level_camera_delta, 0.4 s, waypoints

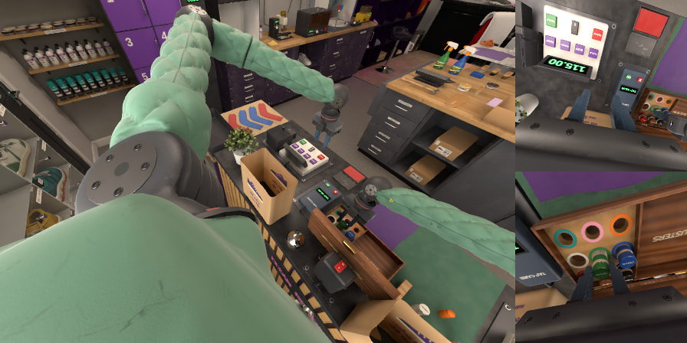R 351 738 330, -29 94 -19, 55 0 -84, 29. L 278 560 635, 0 100 0, 57 0 -82, 40. Base. Head 55 50. Camera 1693, 0 77 64, 100 1 0

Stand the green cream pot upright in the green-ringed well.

R500508500500500500498 L500500500500500501500 B500501500
